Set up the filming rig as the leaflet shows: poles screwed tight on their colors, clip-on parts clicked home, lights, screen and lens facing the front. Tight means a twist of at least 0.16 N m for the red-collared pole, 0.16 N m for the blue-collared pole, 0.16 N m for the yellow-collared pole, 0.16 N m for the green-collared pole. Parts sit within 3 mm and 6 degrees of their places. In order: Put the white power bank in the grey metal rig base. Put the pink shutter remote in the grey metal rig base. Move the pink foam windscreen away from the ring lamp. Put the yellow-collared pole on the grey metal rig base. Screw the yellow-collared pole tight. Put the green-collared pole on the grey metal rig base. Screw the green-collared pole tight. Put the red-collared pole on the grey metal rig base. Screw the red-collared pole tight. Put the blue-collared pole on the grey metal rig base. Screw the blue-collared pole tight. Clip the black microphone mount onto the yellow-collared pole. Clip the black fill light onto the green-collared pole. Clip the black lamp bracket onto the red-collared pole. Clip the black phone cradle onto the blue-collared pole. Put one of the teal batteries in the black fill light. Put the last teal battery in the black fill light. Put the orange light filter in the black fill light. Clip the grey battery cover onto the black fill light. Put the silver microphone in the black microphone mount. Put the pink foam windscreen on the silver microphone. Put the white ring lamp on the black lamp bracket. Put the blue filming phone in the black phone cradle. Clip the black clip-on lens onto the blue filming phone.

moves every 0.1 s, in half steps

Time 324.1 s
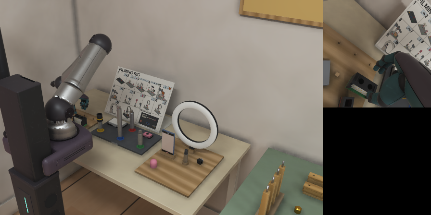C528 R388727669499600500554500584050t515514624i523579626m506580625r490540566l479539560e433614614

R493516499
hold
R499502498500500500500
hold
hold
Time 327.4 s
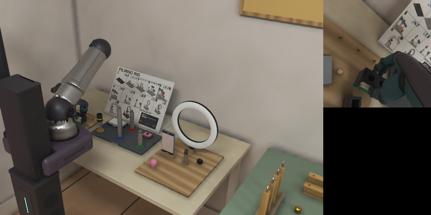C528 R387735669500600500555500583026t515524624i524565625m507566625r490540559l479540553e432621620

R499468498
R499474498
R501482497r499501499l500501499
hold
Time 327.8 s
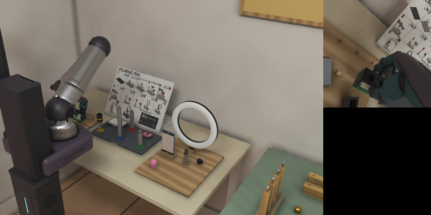C528 R387731669500600500555500584026t515524624i524565625m507566625r490541557l478541552e432618617

hold
Rr500501499l500501499
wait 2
R501480497
R501460497
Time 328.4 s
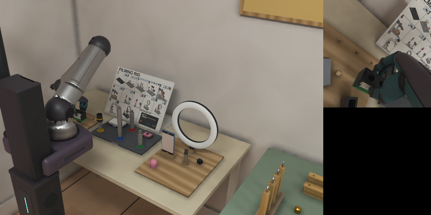C528 R388730669500600500555500583026t515524624i524565625m507566625r490542556l478542551e432617617

R504434495
R508416494e513446451
R517398489t504528490r500501500
R528386484
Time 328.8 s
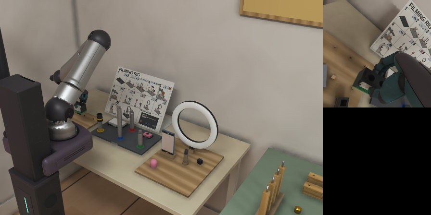C528 R389717668500600500555500583026t515524624i524565625m507566625r490542556l478542551e433608609

R542380476
R553382468
R569392460498502501500
R582406453e515436364
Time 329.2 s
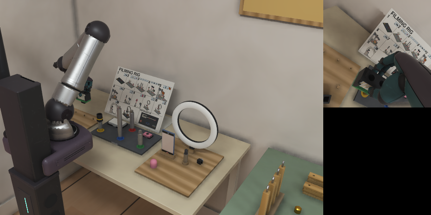C528 R399695663500600500556500583026t515525624i524565626m507566625r490543556l478542551e436593589

R594422447e512448361
R603436442500502500500
R610452439
R614464437500502500500
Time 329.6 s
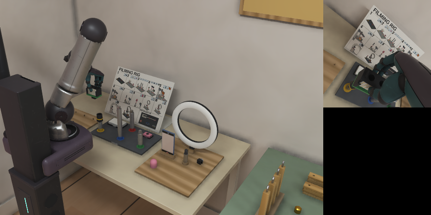C528 R414686654500600500556500583026t515525624i524565626m507566625r490543556l478542551e436585565

R617478435499502503500
R620486436499504503500
R619494434
R619500434500504500500
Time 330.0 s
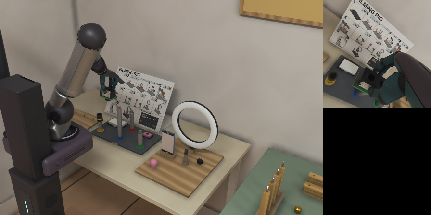C528 R437683642498600500558501582026t515525624i524565626m507566625r490543556l478542551e438585546

R619508434
R619514434500504500500
R616524436
R612536438e535540437
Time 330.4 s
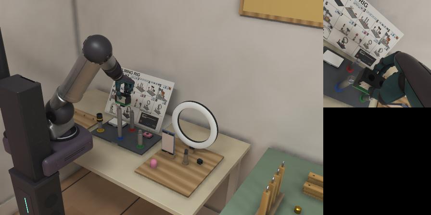C528 R457686631498600500559501581026t515525624i524565626m507566625r490543556l478542551e445591531

R603550442500502500500e534538453
R592562448
R573572458
R553578468
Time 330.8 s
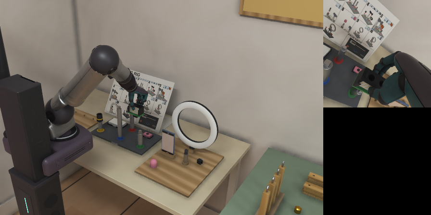C528 R473697623498600500559502580026t515525624i524565626m507566625r490543556l478542551e452598524

R533574481
R519566488
R510554493
R503542496
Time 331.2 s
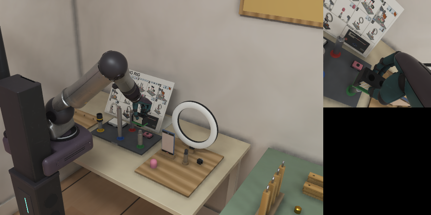C528 R476708621498600500559502580026t515525624i524565626m507566625r490543556l478542551e459603525

R501524497
hold
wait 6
R497498499
hold
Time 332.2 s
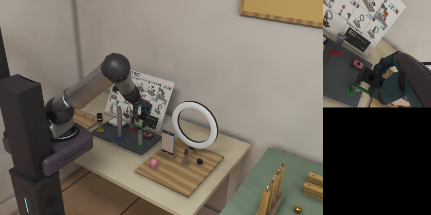C528 R477711621498600500560501580026t515525624i524565626m507566625r490543556l478542551e461606526

hold
R496506497
R495514498501500497500
R495516498
R496512497
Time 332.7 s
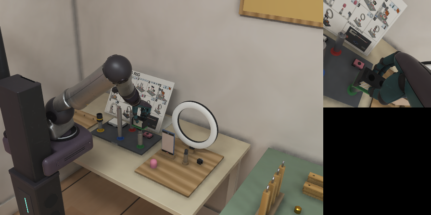C528 R476712621499600500560501580026t515525624i524565626m507566625r490543556l478542551e463608526

R499508498502500499500
R499508498
R499508498
R499508498
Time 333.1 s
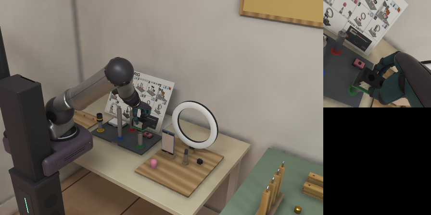C528 R476714620499600501560500580026t515525624i524565626m507566625r490543556l478542551e464610525

R497506499
hold
hold
hold
hold
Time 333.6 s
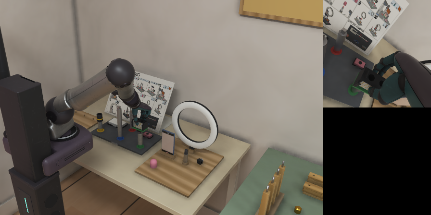C528 R476715620499600501560500580026t515525624i524565626m507566625r490543556l478542551e465610525

hold
hold
Rt505528491m499488496
hold
hold
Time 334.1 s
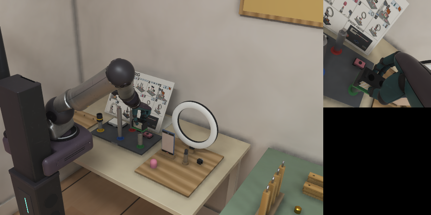C528 R476715620499600501560500580026t516524624i524565626m506566625r490543556l478542551e465610525

R497506499
R497512499
R497518499
R499522498
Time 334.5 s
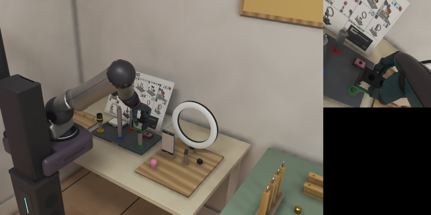C528 R476716620500600501559500580026t516524624i524565626m506566625r490543556l478542551e466611525

R499524498e519530497
R499524498e519530497
R497528499e521532498
R499530498t502528491m499488495e521532498
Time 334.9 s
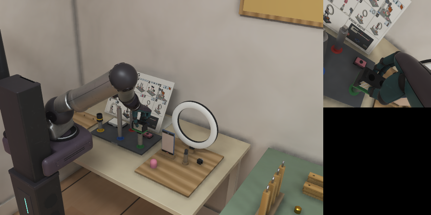C528 R476718621500600501559499580026t515524624i524565625m506566624r490543556l478542551e468614525

hold
R497522499
hold
hold
R496516497
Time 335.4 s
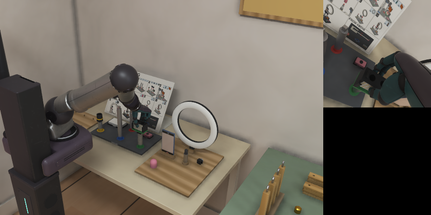C528 R476718621500600501560499580026t514524624i524565625m506565624r490543556l478542551e468615525

R496510497
R497506499
R497502499t502521494i499489497m500491497
R497502499t501507499i499496499m500497499
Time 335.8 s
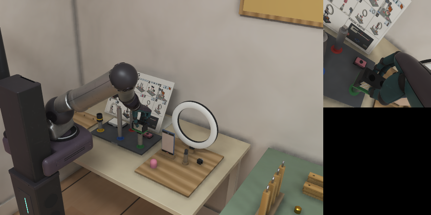C528 R476718621499600501560500580026t514524624i524565625m506566624r490543556l478542551e468614525

Rt500499500i500501500m500501500
Rt500497500i500503500m500503500
Rt500496500i500505500m500505500
Rt501492500i500511500m500510500r500499502l500498503
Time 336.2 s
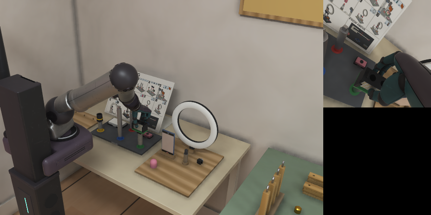C528 R476719621499600501560500580035t514520624i524569625m506570624r490543556l478542551e468614525

Rt501495501m500508501r500498506l500499503
R499498498i500505500r500499504l501498506
Rt500501500r500499503l500500504
R499492498r500500502l500500503
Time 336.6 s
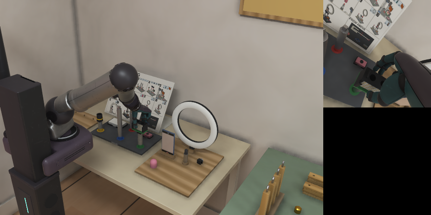C528 R476718621499600501560500580045t515516624i524577626m506577625r490541561l478540557e468614525

R497484499l500500502
R497472499r500500502
R497466499r500500502e473466500
R500464500r500500502l501500501e470466499
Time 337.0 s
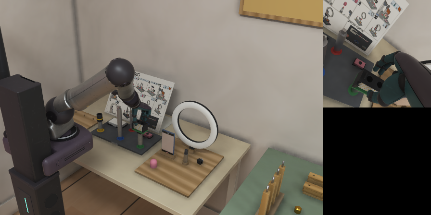C528 R476714621499600501559500580045t515517624i524577626m506577625r490541564l478540558e465610525

R500466500r500500502e472468499
R499472498l500499501e475472499
R497478499r500499501l500499501e480478501
R497486499e488488499
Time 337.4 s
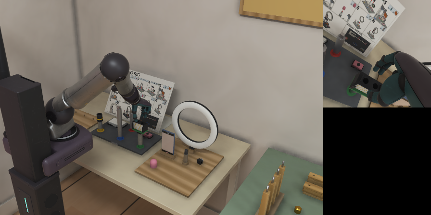C528 R476709621499600501559500580045t515517624i524577626m506577625r490540566l478539560e460605525

hold
hold
hold
R496482500
R488462502500498500500
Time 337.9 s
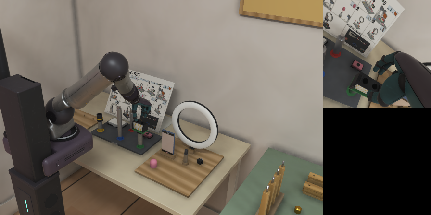C528 R476708621499600501559500580045t515517624i524577626m506577625r490540566l478539560e459604525

R467446510
R445442519500496500500
R419448530500492500500e458460519
R398458539500490500500e467464528
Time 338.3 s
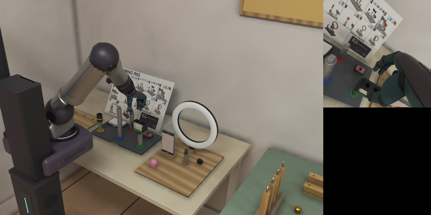C528 R468699624499600501558500582045t515517624i524577626m506577625r490540566l478539560e450596527

R383470544500488500500e476470541
R375482546500486500500e483474554
R374490547500484500500e488480565
R374494547500484500500e494484571
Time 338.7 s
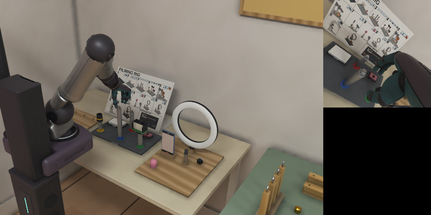C528 R448695632500600500551500586045t515517624i524577626m506577625r490540566l478539560e447591536

R375496546500484500500
R375498546500482500500
R375500546500482500500
R375504546501482502500
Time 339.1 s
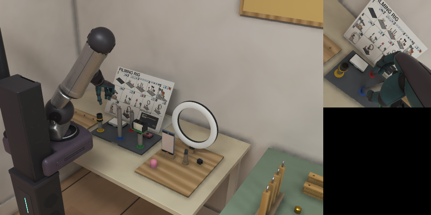C528 R426695640500600500542500591045t515517624i524577626m506577625r490540566l478539560e446589550

R375508546501482502500
R377516545500484500500e497518616
R377524545500484500500e496528628
R379536544500486500500e492540637
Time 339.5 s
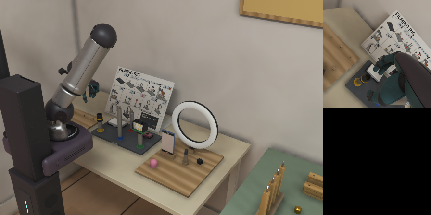C528 R405697649500600500533500594045t515517624i524577626m506577625r490540566l478539560e445591570

R384550542500486500500e484550643
R391564538500488500500e476562645
R405580533502490499500e472574643
R420592528503492501500
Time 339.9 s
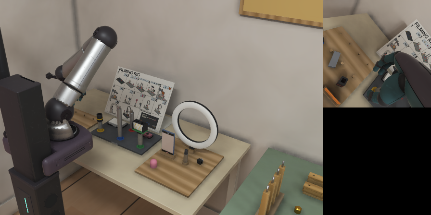C528 R386708656500600500526500597045t515517624i524577626m506577625r490540566l478539560e442601595

R439596518
R458594510500496500500
R476584506
R488572502502498499500e492566554
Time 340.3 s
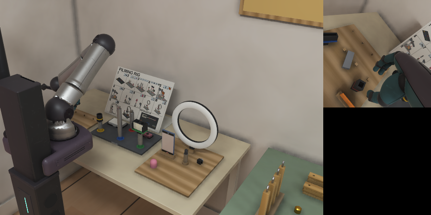C528 R377724659500600500523500597045t515517624i524577626m506577625r490540566l478539560e437614612

R494556501
R497542499
R498526496
hold
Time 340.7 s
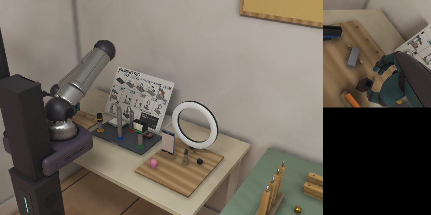C528 R376733660500600501523499597045t515517624i524577626m506577625r490540566l478539560e437622617

R501502497
hold
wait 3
R503496496
hold
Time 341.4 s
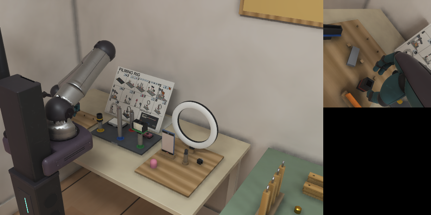C528 R377733660500600501523499597045t515517624i524577626m506577625r490540566l478539560e437622617

hold
hold
hold
R499512498498500501500
R499524498
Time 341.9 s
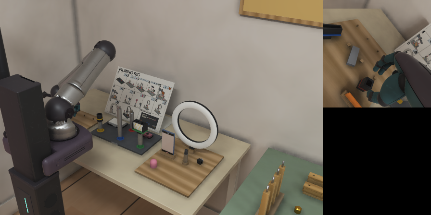C528 R377734660500600500523500597045t515517624i524577626m506577625r490540566l478539560e437622617

R499536498
R501540497
R501536497
R501528497
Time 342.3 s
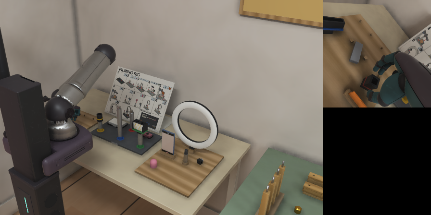C528 R376741660500600500523500597045t515517624i524577626m506577625r490540566l478539560e436628621

R501516497
hold
hold
Rt500505500i500495500m500495500
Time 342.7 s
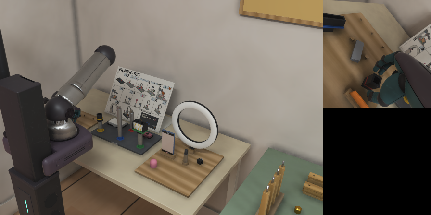C528 R377742660500600500523500597045t515517624i524576626m506577625r490540566l478539560e436629622

hold
Ri500495500m500495500
Rt500504500i500495500m500495500
Ri500495500m500495500
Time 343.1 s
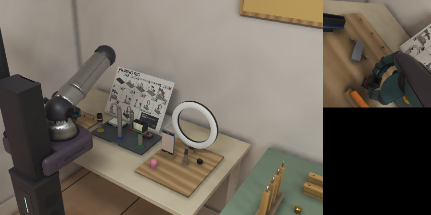C528 R377742660500600500523500597032t515523624i524569626m506570625r490540566l478539560e436629622

Rt500504500i500494500m500495500
Rt500504500i500494500m500495500
Rt500504500i500494500m500495500
Rt500504500i500494500m500495500
